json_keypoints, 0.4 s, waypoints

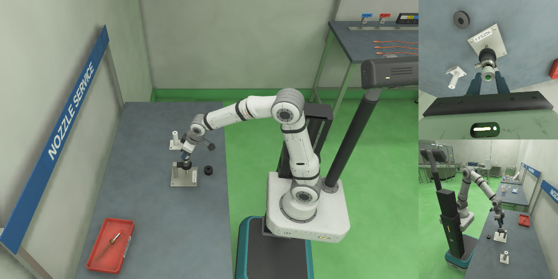R -63 -527 181, -9 -34 -94, 97 -23 -1, 31. Base. Camera 848 -293 1244, -69 -9 -72, -14 99 0
{"arm": {"points": [-53.2, -486.8, 293.5, -88.4, -521.5, 181.2, -38.6, -533.2, 180.8]}, "base": [0.0, 0.0, 0.000]}

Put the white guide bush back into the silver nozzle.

{"arm": {"points": [-53.2, -486.9, 285.5, -73.2, -525.1, 173.1, -53.7, -529.6, 172.9]}, "base": [0.1, -0.1, 0.001]}
